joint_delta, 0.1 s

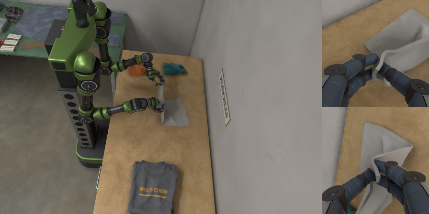R joints -7 -17 128 27 -36 146, 524 -123 1008, 62 16 -77, -67 -41 -62, 0, tips 0 -6 146, 12 4 147, -12 5 147. L joints -2 -6 127 41 -97 56, 522 119 1009, 71 -15 -68, -44 -86 -27, 0, tips 0 8 145, 12 -4 147, -12 -2 147. Torso joints 673. Base. Camera 376 -1089 2432, 8 57 -82, 99 1 10

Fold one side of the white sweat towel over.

R489450496498539495500t500530481i500476486m500477487 L498448505495525494500t500472483i500523487m500523487 B500500500
